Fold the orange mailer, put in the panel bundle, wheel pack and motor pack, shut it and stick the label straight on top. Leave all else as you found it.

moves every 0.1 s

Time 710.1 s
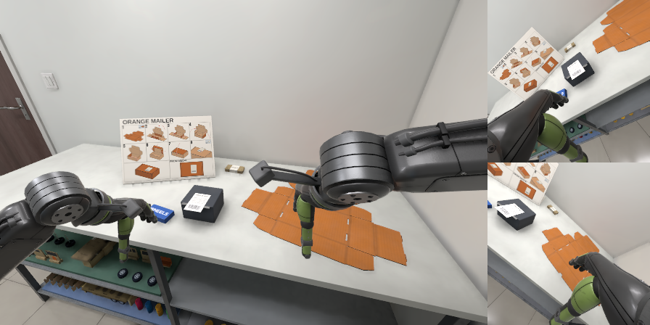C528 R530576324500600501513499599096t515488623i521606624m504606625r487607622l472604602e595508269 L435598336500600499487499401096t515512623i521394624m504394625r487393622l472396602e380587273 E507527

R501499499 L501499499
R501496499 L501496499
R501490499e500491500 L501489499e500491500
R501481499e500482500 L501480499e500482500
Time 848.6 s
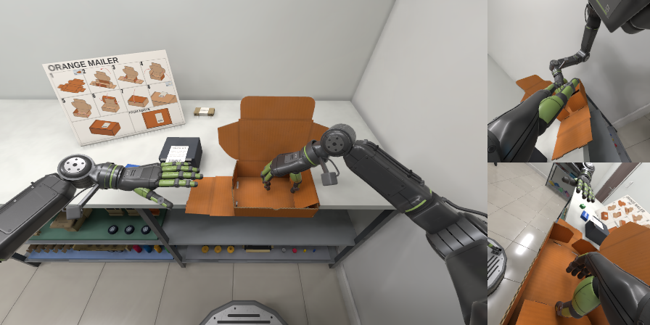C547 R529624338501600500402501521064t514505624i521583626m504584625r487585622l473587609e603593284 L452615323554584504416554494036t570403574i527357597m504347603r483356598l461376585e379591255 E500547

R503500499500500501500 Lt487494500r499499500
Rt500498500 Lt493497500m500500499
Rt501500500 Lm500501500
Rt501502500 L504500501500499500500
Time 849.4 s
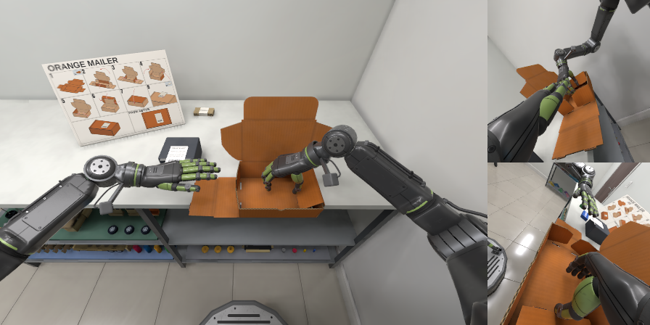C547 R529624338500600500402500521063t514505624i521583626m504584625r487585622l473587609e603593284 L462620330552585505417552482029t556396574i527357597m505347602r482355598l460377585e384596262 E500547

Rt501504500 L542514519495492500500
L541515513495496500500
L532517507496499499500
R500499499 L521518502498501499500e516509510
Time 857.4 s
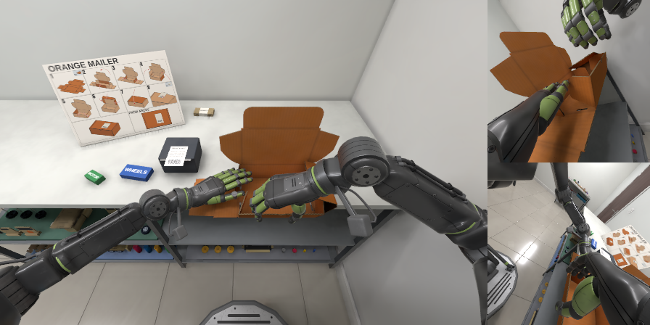C547 R517607303496600502401495509059t515510624i521583626m504584625r487585622l472586609e609589282 L489635333551584518430552451029t556396574i527357597m505347602r482355598l460377585e392605263 E500547

R478525479502500495500 L501501497491500497500
R488535489506500497500 L501502496491501497500r498506507
R495539498509501498500 L501502496491501498500
R499528507510502499500 L501502498493500499500r498507507
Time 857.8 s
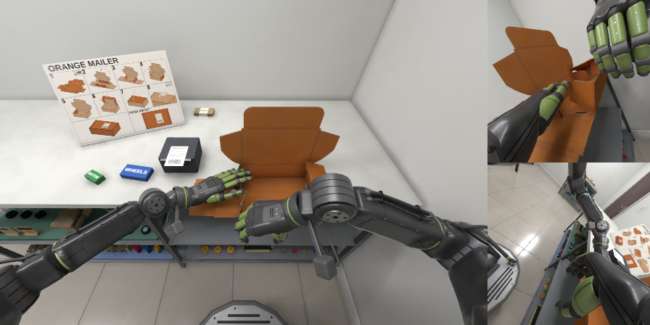C547 R511621298502599511401501510059t515510624i521583626m504584625r487585622l472586609e604597281 L489634331555583510433551447029t556396574i527357597m505347602r483354597l460377585e392605264 E500547

R500515514509503499500 Lr498507507
R499508517509504499500 Lr498507507
R499506517509504499500
R500503511506503500500
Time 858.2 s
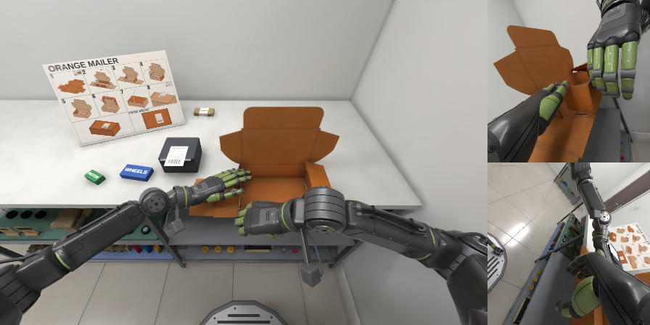C547 R510626305504597524401500515059t515510624i521583626m504584625r487585622l473586609e603599279 L490634331556582509433551446029t556396574i527357597m505347602r483356598l460377585e392605264 E500547

Lr497506506
hold
hold
hold
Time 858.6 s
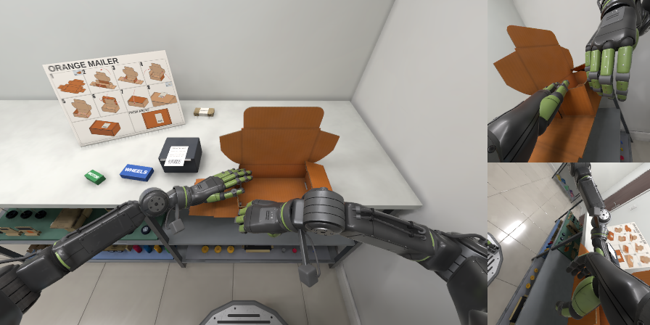C547 R510626306504596526401500516059t515510624i521583626m504584625r487585622l473587609e603600278 L490634331556582509433551446029t556396574i527357597m505347602r483356598l460377585e392605264 E500547

Lr497506507
L501504499
L506504499r496506507
Rl498500500 L508504499
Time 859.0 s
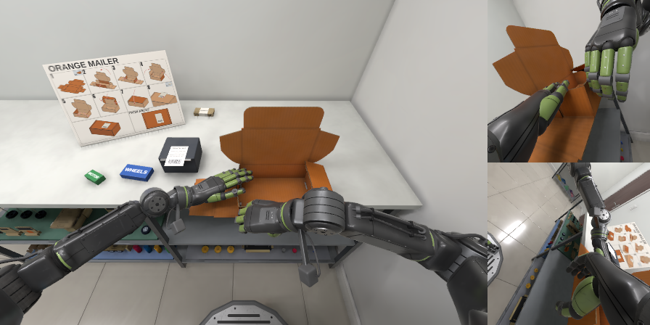C547 R510626306504596526401500516059t515510624i521583626m504584625r487585622l473587609e603600278 L490634331556582509433551446029t556396574i527357597m505347602r483354597l460377585e393605265 E500547

L505504499
L501505500498500502500r498507507
L499507501502500504500
L498508502505500506500t499499500
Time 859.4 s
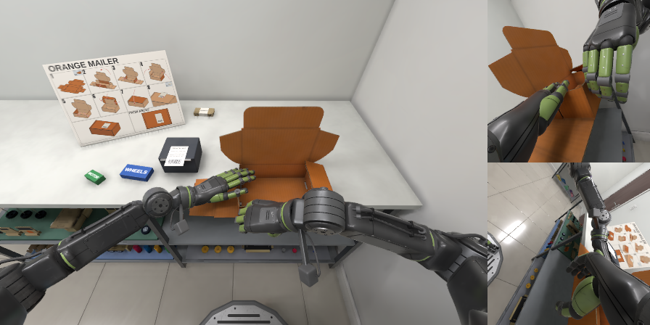C547 R510626306504596526401500516059t515510624i521583626m504584625r487585622l472586609e603600278 L492634332554583512433552447029t556396574i527357597m505347602r481357599l460377585e393606265 E500547

L497509502505500506500r498504504
R500500499 L497509502504500506500r499503503
R500500496l501500500 Lt501502502
R500500494 Lt501502503r499502502
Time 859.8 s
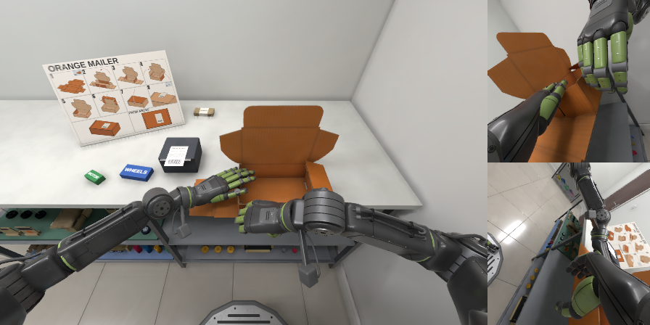C547 R510627306504597526401500516059t515510624i521583626m504584625r487585622l471587609e603600278 L491635333550585519430552451027t553394573i527357597m505347602r481357600l460377585e393606265 E500547

R500499492 Lt503503503
R500499492 Lt504503503r500502502
Lt505504503r500502502
Lt505504503r500501502
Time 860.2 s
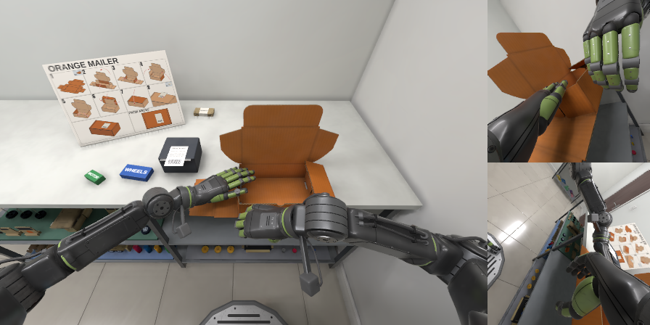C547 R510626303504597526401500516059t515510624i521583626m504584625r487585622l473587609e604600277 L491635333550585518430552451028t553394573i527357597m505347602r482357599l460377585e393606265 E500547

Lt505504503
L500507497500501502500r499502502
Lt506504503r499505505
L500508497
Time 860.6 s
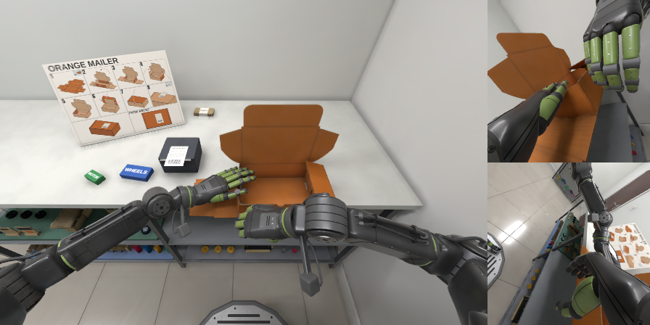C547 R510627303504597526401500516059t515510624i521583626m504584625r487585622l473587609e604600277 L491635333550585518430552451028t553395574i527357597m505347602r482355598l460377585e393605265 E500547

Lr499502502
Lt504503503r499501501
Lt504503503r499501501
R501500499 Lt505504503r499501501
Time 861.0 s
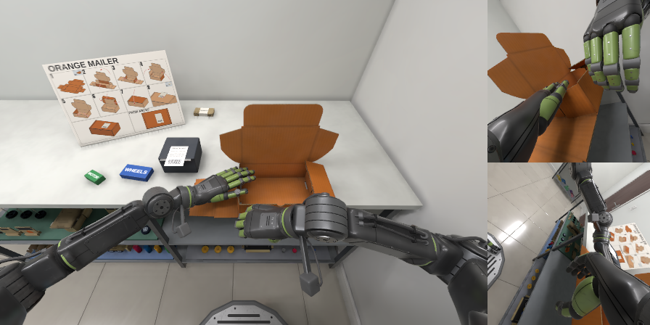C547 R510627303504597526401500516059t515510624i521583626m504584625r487585622l473587609e604600277 L491635333550585518430552451029t555396574i527357597m505347602r482356598l460377585e393605265 E500547

hold
R501499500 Lr500501501
R501499500
hold
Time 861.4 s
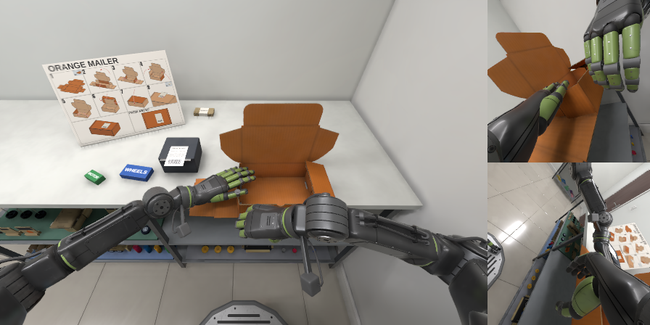C547 R511627303504597526401500516059t515510624i521583626m504584625r487585622l473587609e604600277 L491635333550585518430552451029t555396575i527357597m505347602r483354596l460377585e393605265 E500547

R500498499499500500500 Lt505504502r499502503
R503482500495500500500
R506463501490500501500 Lt504503502r499503504
R510457504489499503500 Lt508505502r499503504
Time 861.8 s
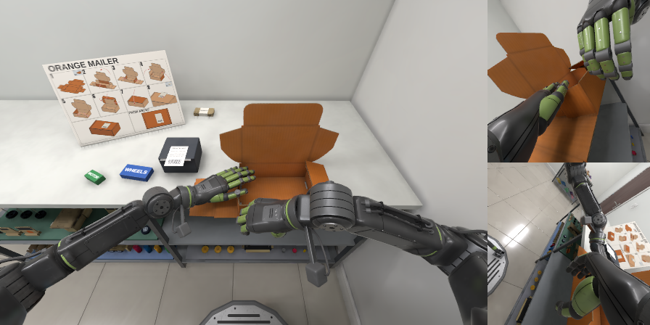C547 R512619303503598518401500516059t515510624i521583626m504584625r487585622l473587609e604596281 L491635333550585518430552451030t555396574i527357597m505347602r482354596l460377585e393605265 E500547

R515460509491499504500 Lt509505502r499503503
R524472519495499507500 Lr499503503
R533485528499500509500 Lt508505502
R539493533501500510500 Lr499504504
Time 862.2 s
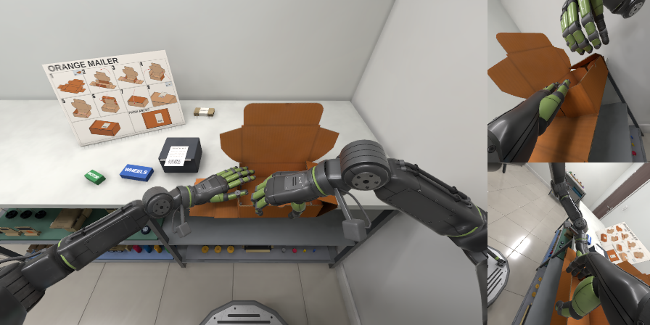C547 R520607309495599510401494515059t515510624i521583626m504584625r487585622l473587609e613587277 L491635333550584518430552451031t559398574i527357597m505347602r482354596l460377585e393605265 E500547

R540494534502499510500 Lt505504503
R539495534503500511500 Lt503503503r499504505
R538496531503500512500 Lr499504505
R538498527503499512500 Lt502503503r499504504
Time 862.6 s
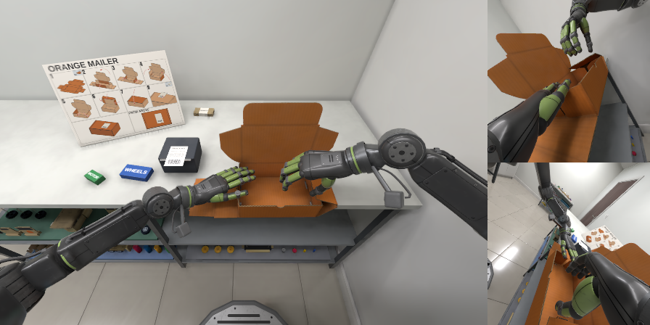C547 R538604325477596514404475514059t515510624i521583626m504584625r487585622l473587609e622583266 L491634333550584518430552451031t560398574i527357597m505347602r482355597l460377585e393605265 E500547

R538499523505499513500 Lt501503503r500504504
R538500519506499515500 Lt498501503
R537502517505499516500 Lt497500503
R532507515505499516500 Lt496500503
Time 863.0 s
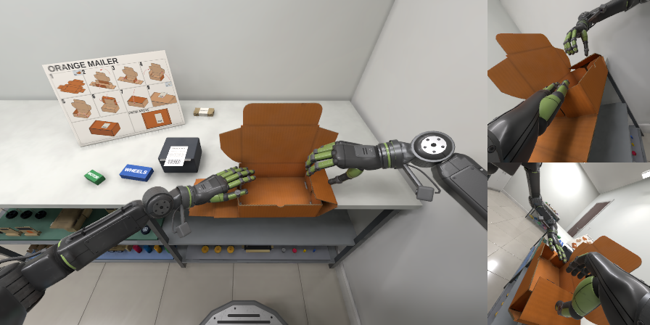C547 R554604335455587520412453510059t515510624i521583626m504584625r487585622l473587609e624586258 L491635333550585518430552451029t555396574i527357597m505347602r482356598l460377585e393605265 E500547

R525513512505499516500 Lt495500503
R515521509504498516500 Lt495500503
R504528506504497515500 Lt496500503
R490521503504497510500
